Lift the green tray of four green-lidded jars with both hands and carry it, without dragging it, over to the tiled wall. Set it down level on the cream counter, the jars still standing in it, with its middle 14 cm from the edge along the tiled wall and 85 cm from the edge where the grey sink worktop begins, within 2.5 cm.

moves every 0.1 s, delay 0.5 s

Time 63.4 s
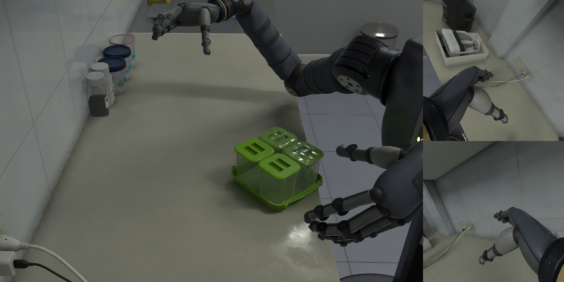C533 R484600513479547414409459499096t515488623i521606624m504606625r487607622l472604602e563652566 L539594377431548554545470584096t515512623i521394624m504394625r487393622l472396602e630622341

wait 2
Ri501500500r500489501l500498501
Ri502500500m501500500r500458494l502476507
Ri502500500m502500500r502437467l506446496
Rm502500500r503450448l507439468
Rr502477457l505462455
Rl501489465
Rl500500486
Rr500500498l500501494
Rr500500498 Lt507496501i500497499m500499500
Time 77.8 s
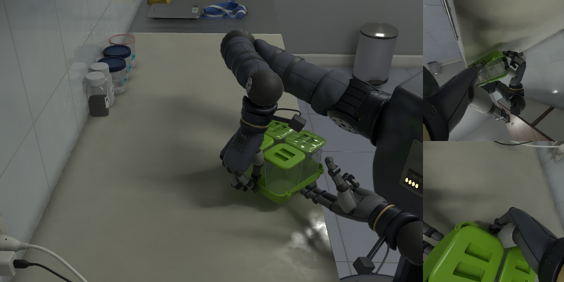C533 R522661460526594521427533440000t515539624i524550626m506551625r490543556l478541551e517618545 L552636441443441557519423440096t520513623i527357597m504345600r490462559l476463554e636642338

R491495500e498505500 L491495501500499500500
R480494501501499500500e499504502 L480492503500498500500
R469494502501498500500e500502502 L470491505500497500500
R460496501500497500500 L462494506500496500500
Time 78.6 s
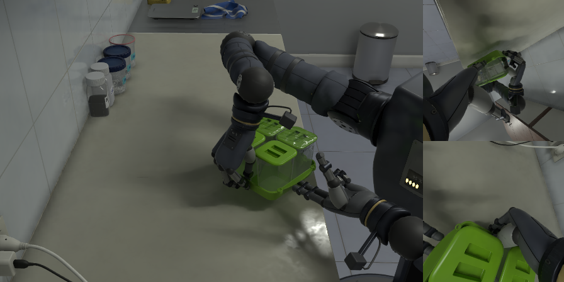C533 R514659461526594522428534439000t515539624i524550626m506552625r490543556l478541551e517620545 L544633442441441556521423440096t520513623i527357597m504345600r490462559l476463554e629637340

R452500505500494501500 L457500511500492500500
R453500506501494500500 L457499513500492500500e468479532
R453499507501495500500 L457500515500491500500
R453500508500495501500 L458500516500491500500e471491535
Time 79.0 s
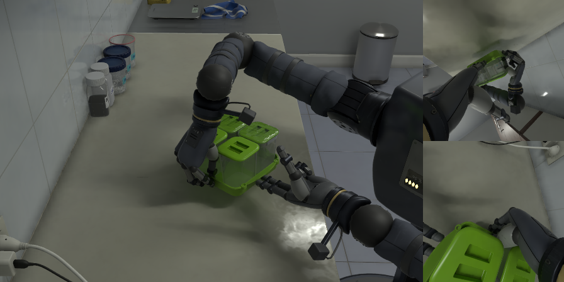C533 R493659462525594524432535435000t515539624i524550626m506552625r490543556l478541551e516619544 L524633445436441550526422443096t520513623i527357597m504345600r490462559l476463554e614630349

R454501509500494501500 L458501517500492500500e473505534
R454504510501495501500 L458505517501493499500e474518534
R454508511501496501500e492491478 L458508517501493499500e477525536
R455511513501496501500e492490474 L458511518500494500500e478531538
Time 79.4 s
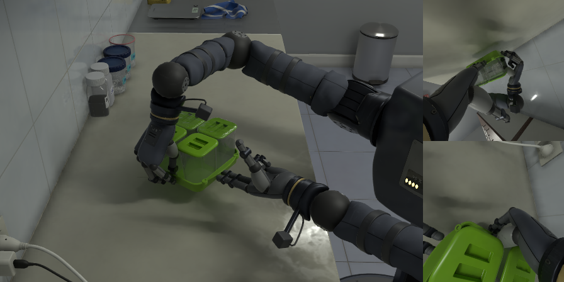C533 R472659465524594525438535430000t515539624i524550626m506552625r490543556l478541551e513617539 L505633451431441542533423446096t520513623i527357597m504345600r490462559l476463554e600623362

R458511513501497500500e492492470 L461512517500495500500e481531538
R468508510502498500500e492497472 L476512511e489522526
R480506505503499500500e494501478 L492511504
R492504502e497500488 L500510500
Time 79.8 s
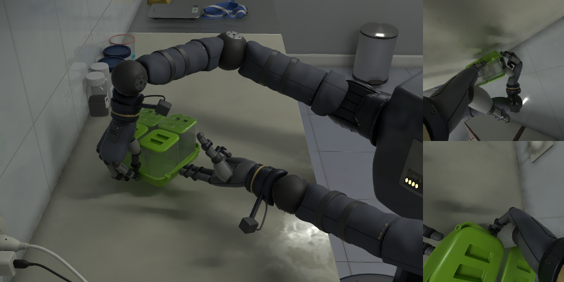C533 R454660469521594527443534425000t515539624i524550626m506552625r490543556l478541551e511615533 L488634457427441535538423449096t520513623i527357597m504345600r490462559l476463554e591626373

R498502500500500501500e501498498 L501509499
R499501501499500501500e502499502 L501507500
R500501501499500501500e501498502 L501504500
Re501498501
